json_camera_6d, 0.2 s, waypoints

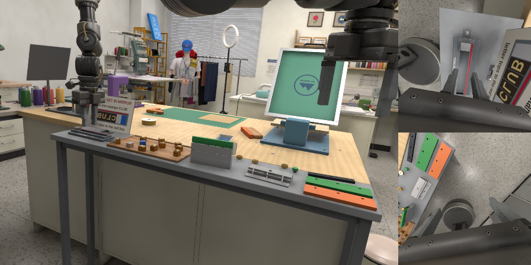R 267 -51 488, -7 97 24, 37 25 -89, 110. L -412 -38 1038, -7 97 24, 52 -17 84, 31. Base. Camera 295, 8 -97 -24
{"right": {"position": [0.267, -0.051, 0.488], "rotation": [0.925, -0.022, 0.378, 0.372, 0.249, -0.894], "gripper": 0.110}, "left": {"position": [-0.412, -0.038, 1.038], "rotation": [-0.853, -0.183, 0.488, 0.517, -0.168, 0.840], "gripper": 0.031}, "base": [0.000, 0.000, 0.000]}

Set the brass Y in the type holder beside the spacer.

{"right": {"position": [0.267, -0.051, 0.488], "rotation": [0.925, -0.021, 0.378, 0.371, 0.249, -0.894], "gripper": 0.110}, "left": {"position": [-0.292, -0.019, 1.001], "rotation": [-0.708, -0.219, 0.672, 0.703, -0.119, 0.701], "gripper": 0.031}, "base": [0.000, 0.000, 0.000]}
